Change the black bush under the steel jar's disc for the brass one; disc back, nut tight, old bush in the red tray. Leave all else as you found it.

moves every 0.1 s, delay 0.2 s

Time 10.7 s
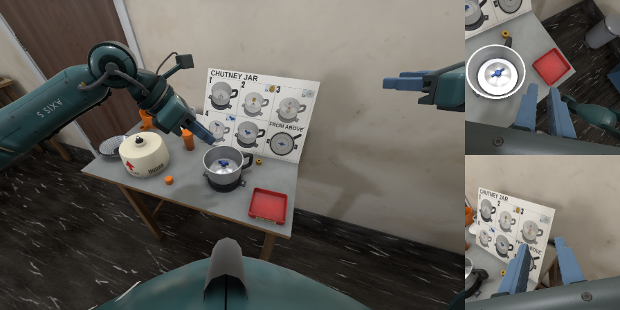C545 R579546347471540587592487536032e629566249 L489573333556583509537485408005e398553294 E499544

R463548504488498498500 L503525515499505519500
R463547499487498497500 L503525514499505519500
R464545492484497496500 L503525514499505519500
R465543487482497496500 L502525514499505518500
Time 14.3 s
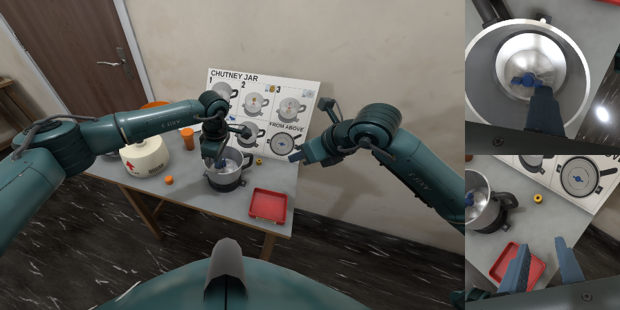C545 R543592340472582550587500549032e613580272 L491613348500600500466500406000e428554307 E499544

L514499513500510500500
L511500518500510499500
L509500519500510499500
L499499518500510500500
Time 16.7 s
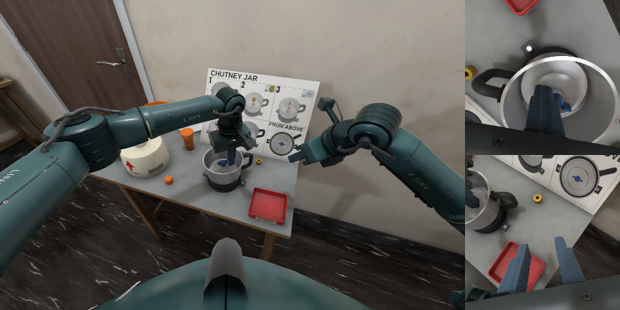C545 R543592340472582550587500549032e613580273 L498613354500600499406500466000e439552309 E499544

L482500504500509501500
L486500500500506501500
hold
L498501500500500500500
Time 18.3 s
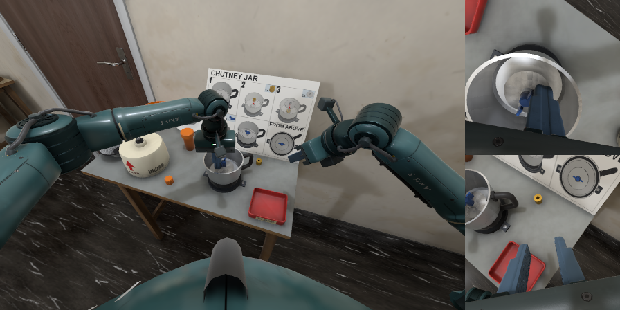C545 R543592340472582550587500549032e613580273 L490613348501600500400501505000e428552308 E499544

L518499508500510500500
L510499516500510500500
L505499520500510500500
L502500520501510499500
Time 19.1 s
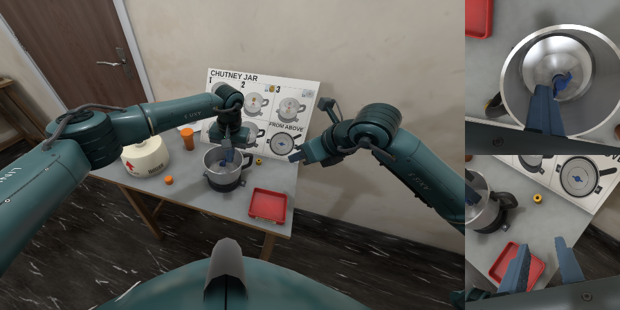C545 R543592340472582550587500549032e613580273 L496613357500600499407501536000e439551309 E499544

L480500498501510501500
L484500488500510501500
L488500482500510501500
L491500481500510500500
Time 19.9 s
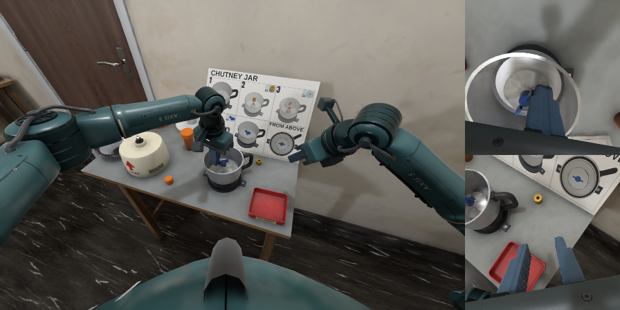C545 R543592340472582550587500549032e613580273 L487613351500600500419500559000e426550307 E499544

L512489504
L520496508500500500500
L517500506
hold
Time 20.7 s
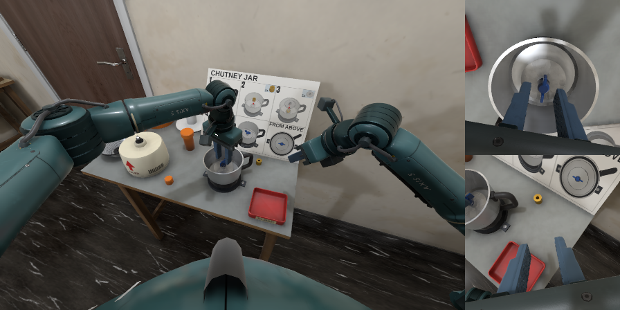C545 R543592340472582550587500549032e613580273 L493609353500600499422501562030e432549309 E499544

L500513502501500500500
L500514501
L500509500
L500504500
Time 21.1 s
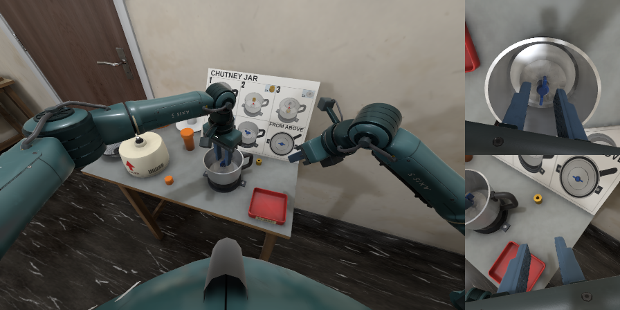C545 R543592340472582550587500549032e613580273 L493613353500600500422500562030e433550309 E499544

hold
hold
L500500500500500500470
hold
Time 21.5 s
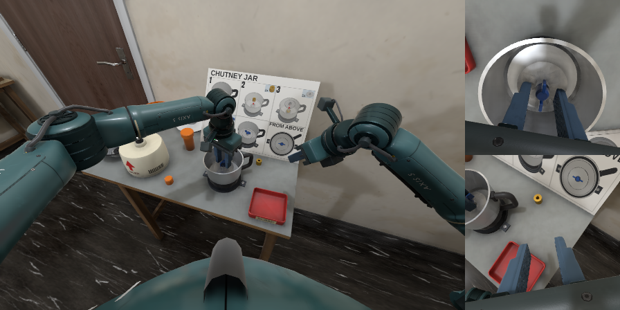C545 R543592340472582550587500549032e613580273 L493614353500600500422500562030e433551309 E499544

hold
hold
hold
hold
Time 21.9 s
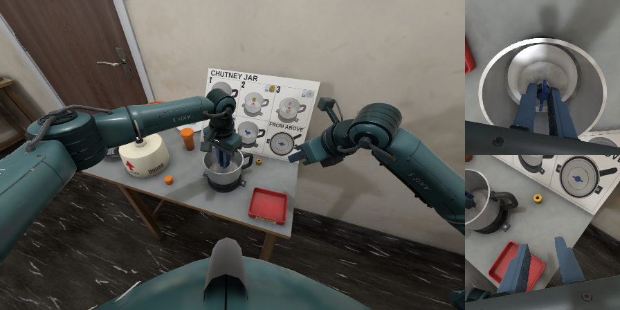C545 R543592340472582550587500549032e613580273 L493614353500600500422500562015e433551309 E499544

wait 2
L500500500500478500500
L500500500500456500500
L500500500499446500500
L500500500500446499500
L500500500500446499500
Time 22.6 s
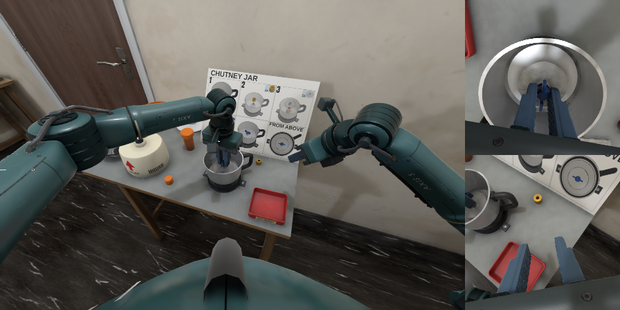C545 R543592340472582550587500549032e613580273 L493614353500600500404500527015e433552308 E499544

L500499500500446499500
L500499500500446499500
L500498500500446499500
L500498500500446499500
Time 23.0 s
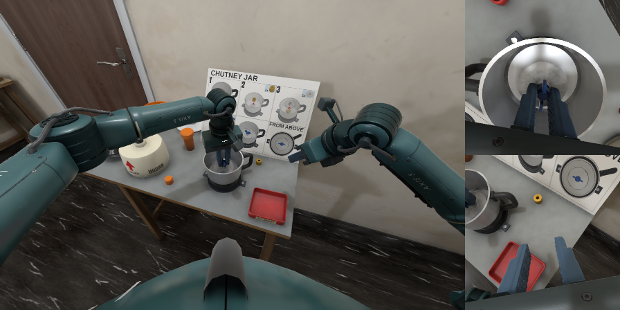C545 R543592340472582550587500549032e613580272 L493614353500600500412500452015e433552308 E499544

L500498500500446499500
L500497500500446499500e499506499
L500497500501449499500
L500501499500467500500
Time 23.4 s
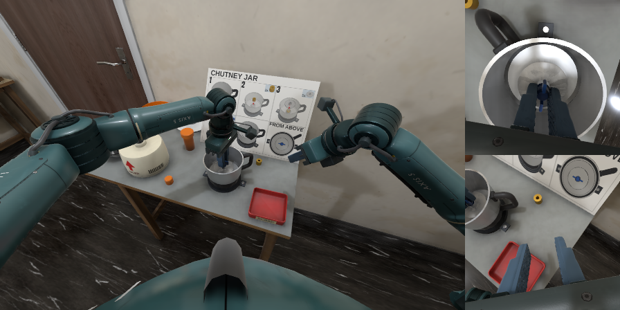C545 R543592340472582550587500549032e613580272 L493614353500600499471499404015e433554308 E499544

L500501500500487500500
hold
hold
L500495500
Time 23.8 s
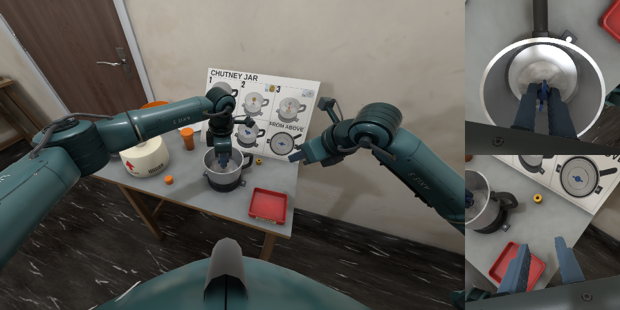C545 R543592340472582550587500549032e613580273 L493613353500600500510500400015e433555308 E499544

L499488500
L498476500
R499500500 L495468500501499500500
R492501502 L482470502505496499500
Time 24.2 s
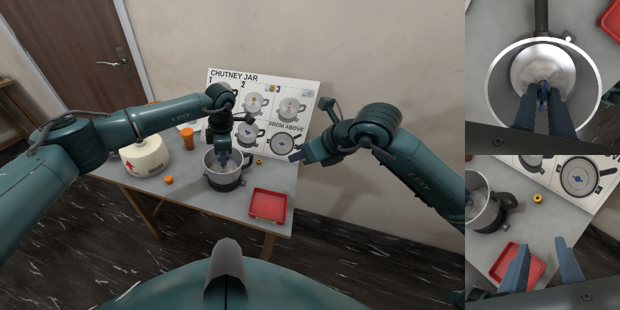C545 R543592340472582550587500549032e613580273 L492606353500600500510500400015e432552308 E499544

R483502505 L467479505509492498500
R468503510 L455488508512488497500
R456504513 L451493508514487497500
R450505515 L449495508515487497500
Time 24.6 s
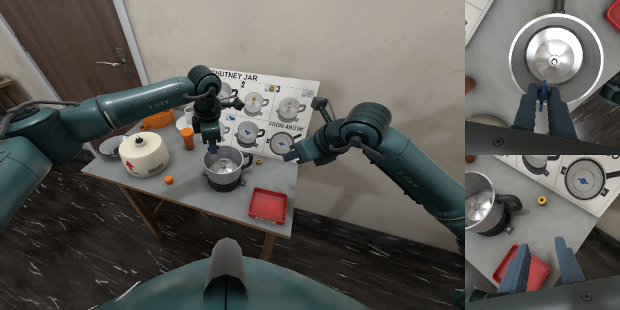C545 R536592342472582550587500549032e607582278 L480599355502599512520512403015e418548305 E499544

R448505515 L448496508515487497500
R448505515 L448495508514487497500
R448504515 L449495507514487497500
R449505515 L448495507514487497500
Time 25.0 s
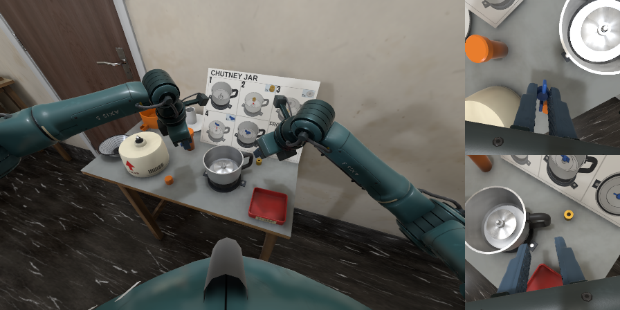C545 R515594348472582549587500549032e589585290 L459597358502594534539530413015e398549295 E499544

R451506514501500500500 L449495507514487497500
R461513511 L459495506512490498500
R472521508 L472497504508493499500
R486525505 L486498502504496499500
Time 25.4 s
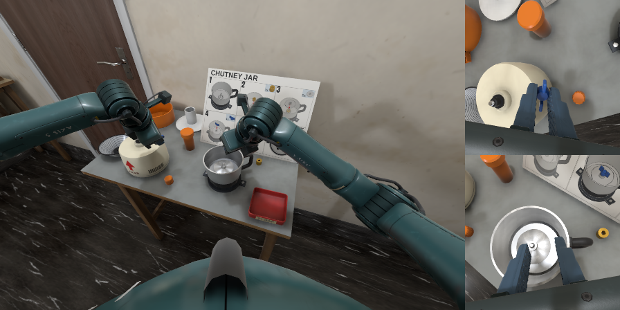C545 R495598354472582550587500549032e572585297 L439595361498586551554544428015e385549282 E499544

R495522502 L495499501
R500513500
hold
hold
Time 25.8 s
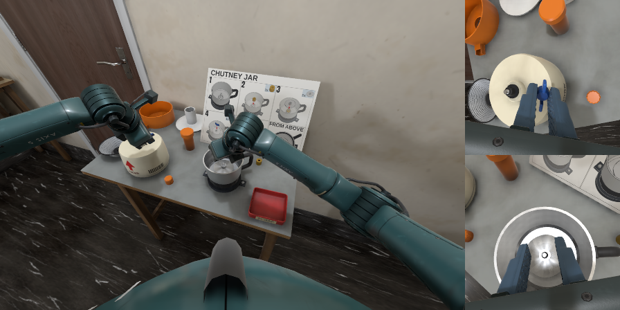C545 R491606355472582550587500549032e569587296 L435594362497584554557546432015e382550280 E499544

R500500500
R500501500
R499508499
R498515497
R499518498500499499500
R500517499
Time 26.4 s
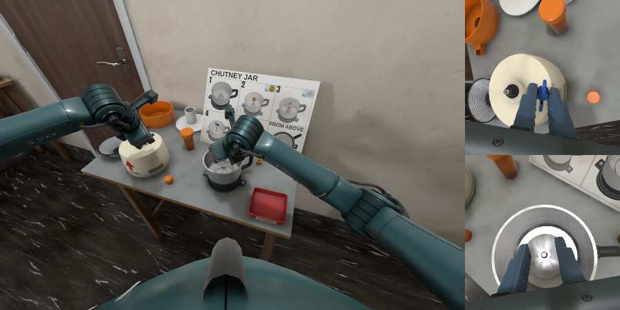C545 R491608355472582550587500549032e570589295 L435594362497584554557546432015e382550280 E499544

R500513500500500500500
R500509500
hold
hold
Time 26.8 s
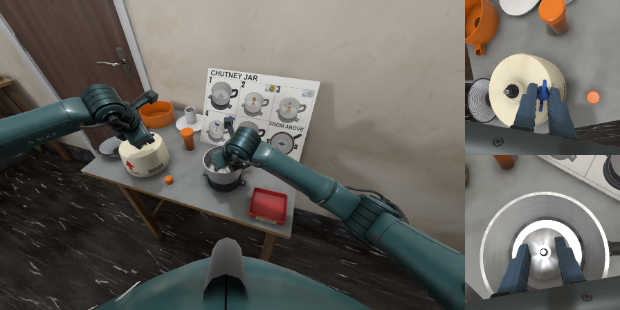C545 R491614354472582550587500549032e570590293 L435594362497584554557546432015e382550280 E499544

hold
R500500500500500500468
hold
hold
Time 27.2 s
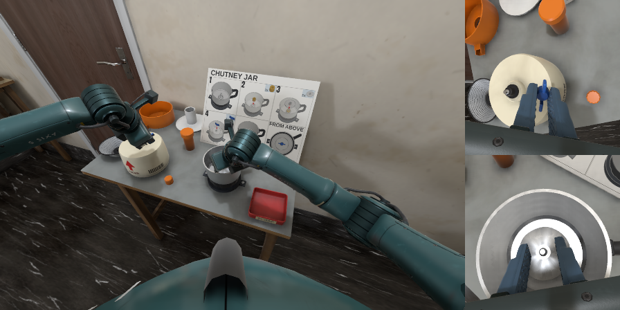C545 R491615354472582550587500549027e570591293 L435594362497584554557546432015e382550280 E499544

hold
hold
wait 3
R500496500
R500492500
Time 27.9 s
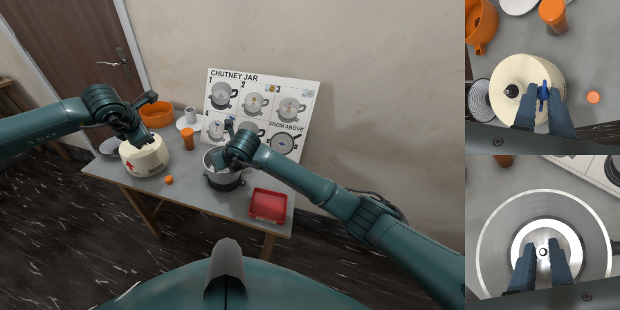C545 R491615354472582550587500549017e570591293 L435594362497584554557546432015e382550280 E499544

R500486500e497498502
R500481500
R503471500
R509466500500502500500
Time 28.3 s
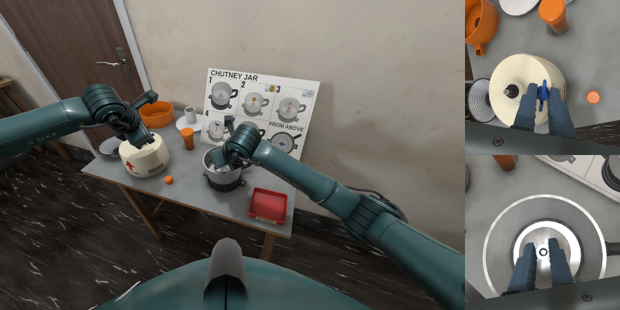C545 R491609354472582550587500549017e569590294 L435594362497584554557546432015e382550280 E499544

R528473500500506500500
R546486500500510500500
R558495500500512500500
R561499499500513500500
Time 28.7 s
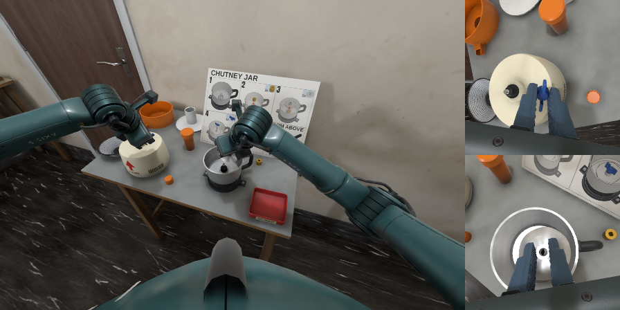C545 R502599354476582552591500542017e576586295 L435594362497584554557546432015e383550280 E499544

R560502499500513500500
R556506499499512500500
R540520500499509500500
R522534500e513512478
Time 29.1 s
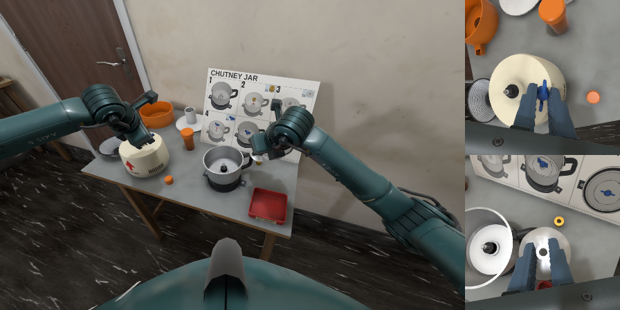C545 R526600354485582555597500525017e592587287 L435594362497584554557546432015e382550280 E499544

R508544500500502499500
R503546500
R500545500
R500540500
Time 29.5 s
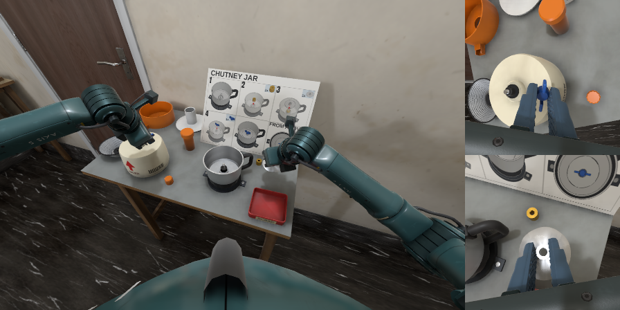C545 R532617354489583555598500521017e595592279 L435594362497584554557546432015e382550280 E499544

R500529499
R500518499
R499510500
R500507500
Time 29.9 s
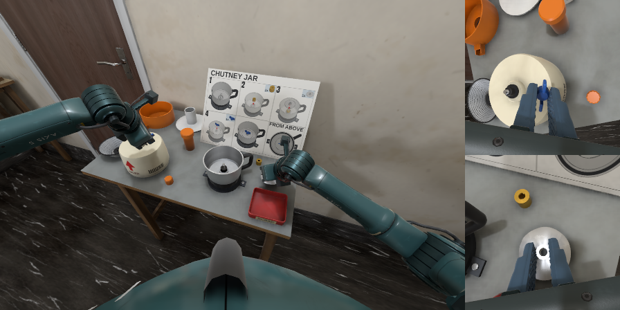C545 R532629354488582556598500521017e595595275 L435594362497584554557546432015e382550280 E499544

R500503500
hold
hold
R500501500500500500517
R500499500
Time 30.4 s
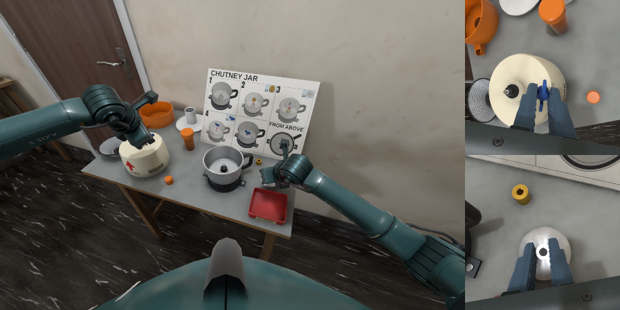C545 R532631354488582556598500521017e595596275 L435594362497584554557546432015e382550280 E499544

R500497500
R500494500
R500490500
R500484500
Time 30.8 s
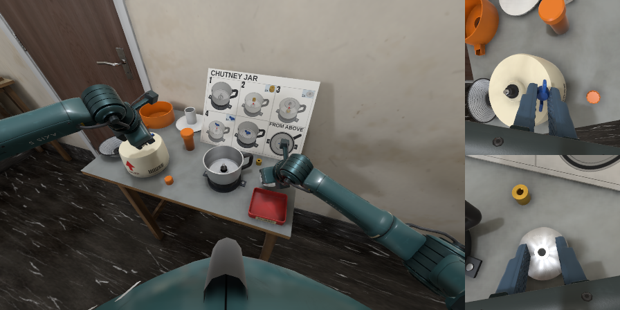C545 R532630354488582556598500521034e595596275 L435594362497584554557546432015e382550280 E499544

R500474500
R500464500
R500455501
R497452501
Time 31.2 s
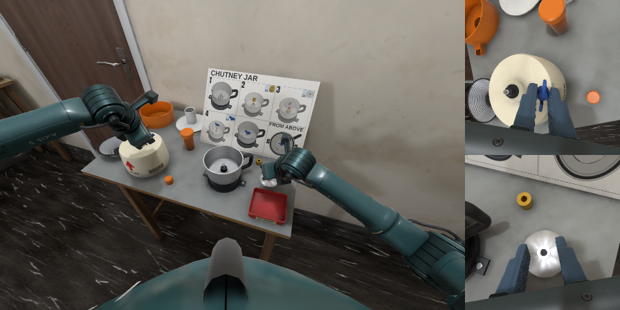C545 R532622354488582556598500521034e595593278 L435594362497584554557546432015e382550280 E499544

R485458501499497500500
R470471500498493500500
R456485500498491499500
R449495501498490499500
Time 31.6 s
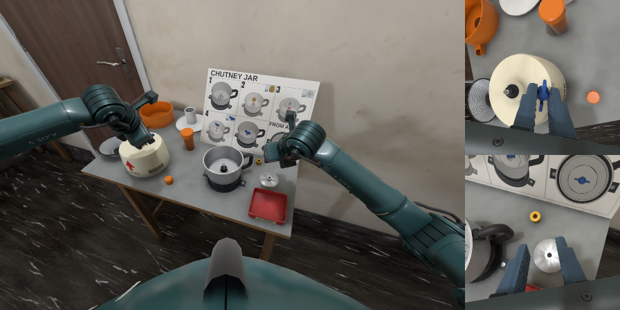C545 R526603354486583554597500525034e591588286 L435594362497584554557546432015e382550280 E499544

R446500501498489499500
R445501501499488500500
R447506500499488500500
R454512500498489500500
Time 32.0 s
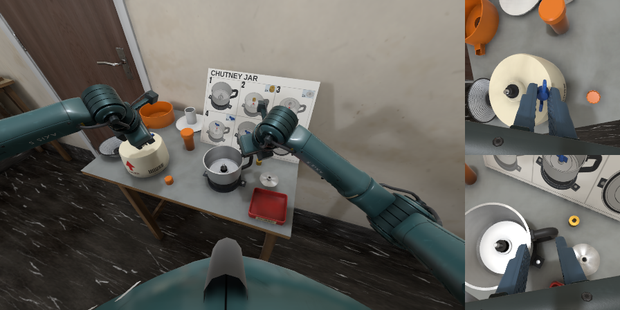C545 R507602354480584550592499538034e576586295 L435594362497584554557546432015e382550280 E499544

R470523500499493500500
R487532500
R498532499
R501525500
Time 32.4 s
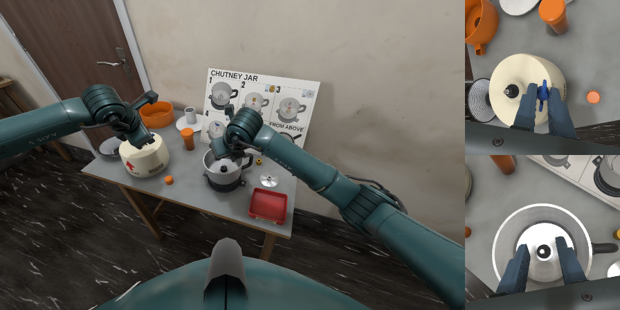C545 R491610354474585546587500549034e568588296 L435594362497584554557546432015e383550280 E499544

R501517500
R500511500
R500506500
hold
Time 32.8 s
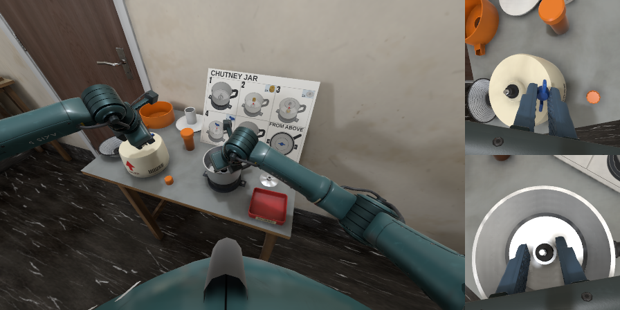C545 R491618354474585546587500549034e569591293 L435594362497584554557546432015e382550280 E499544

hold
hold
R500499500500500500466
hold
hold
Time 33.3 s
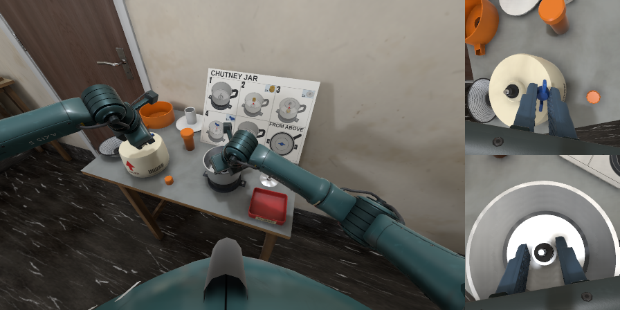C545 R491619354474585546587500549034e569591293 L435594362497584554557546432015e382550280 E499544

hold
hold
hold
R500497500
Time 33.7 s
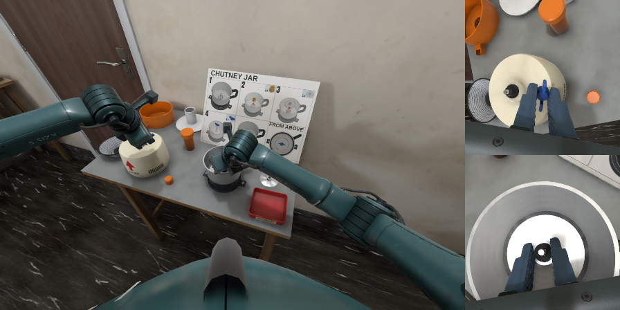C545 R491619354474585546587500549021e569591293 L435594362497584554557546432015e382550280 E499544

R500492500
R500483500
R500474500e496494506
R502467497500501500500
R508463493
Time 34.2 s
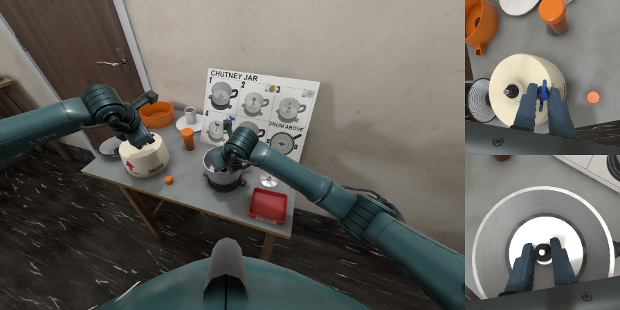C545 R491614354474585546587500549021e568589295 L435594362497584554557546432015e382550280 E499544

R519468485500503500500
R531480476500505500500e531492498
R539493468499506500500e541496490
R543498465499506500500e546495486
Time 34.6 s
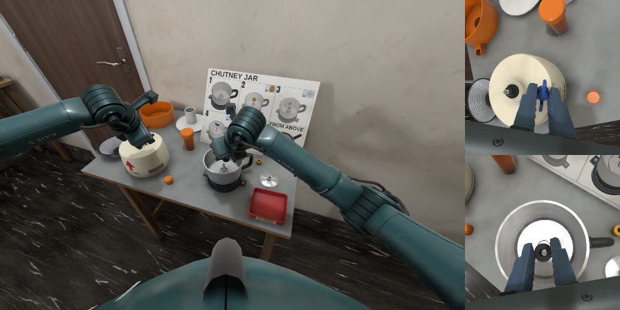C545 R496600350475585547588500547021e574586296 L435594362497584554557546432015e383550280 E499544

R543501464499506500500e547495482
R543503464500506499500e544496478
R539510468500506499500
R532521474499505500500
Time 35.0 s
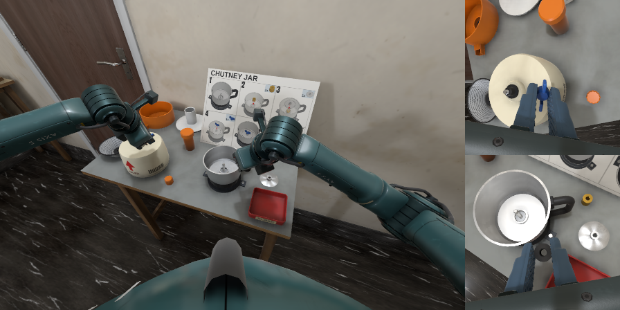C545 R514599336479585549592500539021e593584289 L435594362497584554557546432015e382550280 E499544

R521532483499503500500
R510540491
R503539497
R501531500
